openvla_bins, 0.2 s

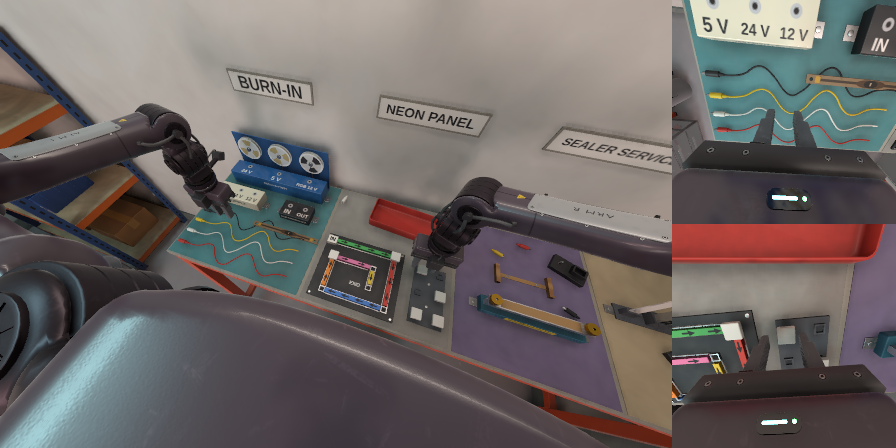R 251 118 638, 0 54 84, 95 27 -18, 42. L -335 -35 676, 0 54 84, 95 27 -17, 26. Base. Camera 1472, 0 -54 -84

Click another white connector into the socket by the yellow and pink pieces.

131 131 129 128 128 128 97 128 128 128 128 128 128 60 128 128 128
